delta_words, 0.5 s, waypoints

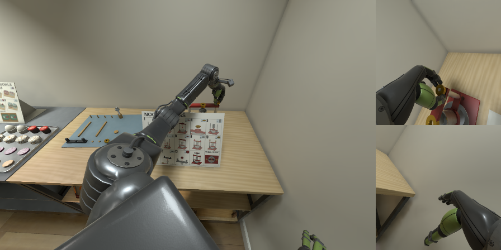R 355 574 27, 46 81 36, 64 -58 50, 96, tips 15 -12 123, 21 106 124, 4 106 125, -13 107 122, -28 104 102. L 179 407 651, 0 100 -1, -65 -1 -76, 27, tips 15 -26 124, 23 -68 125, 6 -69 125, -10 -40 65, -21 -39 59. Base. Head 51 43. Camera 646, 0 68 74, 100 0 0

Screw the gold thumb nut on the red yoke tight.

R right 1 down 1 near 1t500500500i500500500r500500500 L right 3 near 1 ccw 28 close 20t500490497i500504499m500506498r500500499l501500499 B500500500 E499500
